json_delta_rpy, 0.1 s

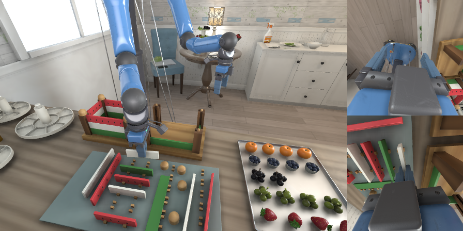R 427 -510 69, 1 -1 -100, -46 89 -1, 7. L 531 -15 164, 0 0 -100, 0 -100 0, 94. Base. Camera 768 -806 539, -46 68 -57, 83 55 -1

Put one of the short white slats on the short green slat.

{"right": {"position": {"x": 4.9, "y": 9.1, "z": 7.1}, "rotation": {"roll": 0.0, "pitch": 0.2, "yaw": 3.6}, "grip": 0.00}}
